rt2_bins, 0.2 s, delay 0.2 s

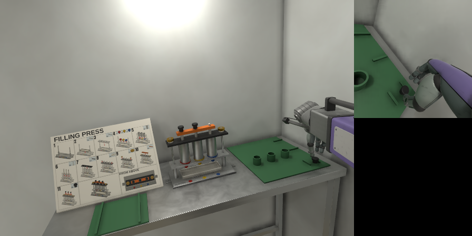R 644 -275 918, 0 0 -100, 34 -94 0, 38, tips 15 21 122, 24 74 123, 7 74 123, -8 32 78, -18 32 70. Base. Camera 8 356 1366, 95 -12 -29, -16 -98 -14

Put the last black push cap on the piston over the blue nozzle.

0 128 127 121 128 128 128 149 128 128 128 128 128 128 128 128 128 128 128 128 128 128 128 128 128 128
